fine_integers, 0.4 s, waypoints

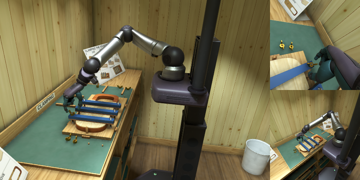R 540 188 115, 0 0 -100, 76 65 0, 26, tips 15 20 124, 15 78 125, 6 43 74, -10 40 66, -21 39 59. Base. Camera 124 1067 647, 11 -91 -41, -99 -14 5
54003,18833,11546,-13126,-28536,-3,2627,1531,1960,12424,1453,7839,12493,599,4334,7449,-967,4033,6616,-2139,3885,5935,0,0,0

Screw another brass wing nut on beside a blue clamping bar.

50668,26685,9586,-16596,-26631,35,2272,1531,2360,12424,1452,7917,12500,592,4346,7383,-969,4037,6632,-2118,3886,5937,-4,4,2
